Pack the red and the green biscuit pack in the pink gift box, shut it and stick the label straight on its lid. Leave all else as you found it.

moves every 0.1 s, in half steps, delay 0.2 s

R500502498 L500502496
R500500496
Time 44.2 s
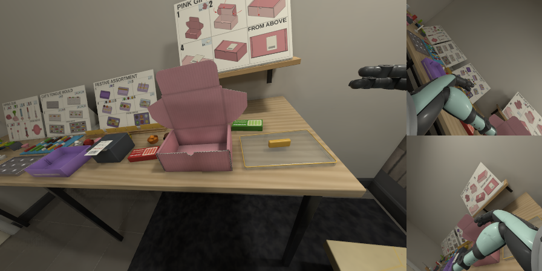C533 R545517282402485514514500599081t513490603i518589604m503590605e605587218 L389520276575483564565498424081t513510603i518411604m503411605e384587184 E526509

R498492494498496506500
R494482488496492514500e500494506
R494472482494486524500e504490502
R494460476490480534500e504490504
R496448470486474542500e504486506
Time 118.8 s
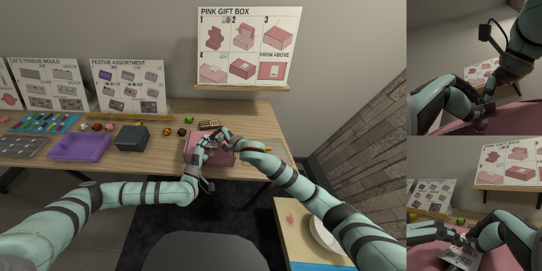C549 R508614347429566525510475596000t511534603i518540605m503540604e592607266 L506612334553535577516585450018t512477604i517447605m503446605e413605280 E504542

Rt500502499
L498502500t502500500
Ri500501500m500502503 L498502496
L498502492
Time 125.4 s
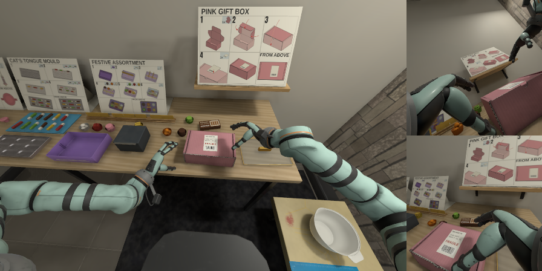C549 R532595332427568509511500599081t513490603i518588604m503590605e616589259 L469614323557558558492574433081t512510603i518410604m503411605e378573270 E504542

R516498499
hold
hold
hold
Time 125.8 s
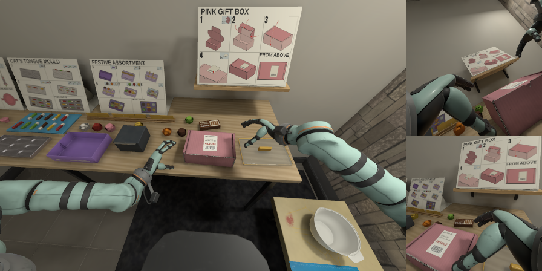C549 R538593333427568508511500599081t512490603i518589604m503590605e619586257 L468614323557558558492574433081t512511603i518410604m503411605e377573269 E504542

hold
L502502496
L502502494
hold
hold
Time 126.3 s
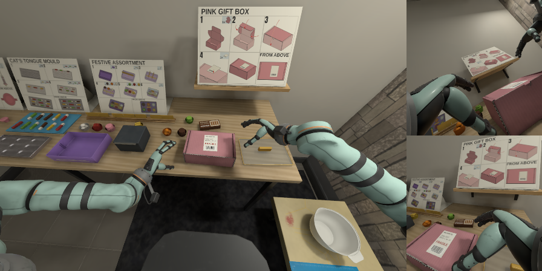C549 R538593332427568508511500599081t512490603i518589604m503590605e619586257 L469614322557558558492574433081t512511603i518410604m503411605e377573269 E504542

hold
hold
hold
hold
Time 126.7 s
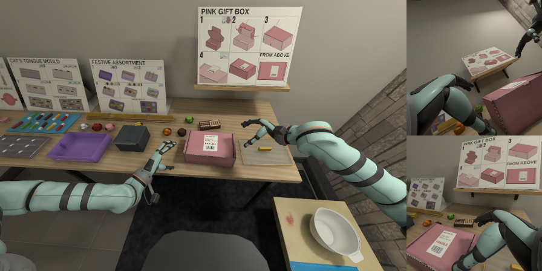C549 R538593332427568508511500599081t512490603i518589604m503590605e619586257 L469614322557558558492574433081t512511603i518410604m503411605e377573269 E504542

hold
hold
hold
hold
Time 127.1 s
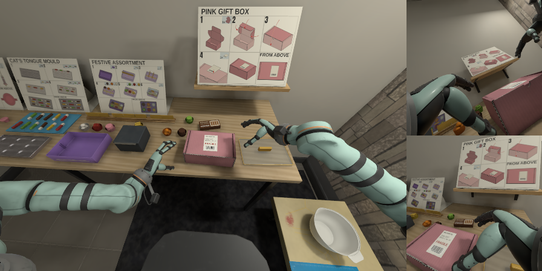C549 R538593332427568508511500599081t512490603i518589604m503590605e619586257 L469614322557558558492574433081t512511603i518410604m503411605e377573269 E504542

done
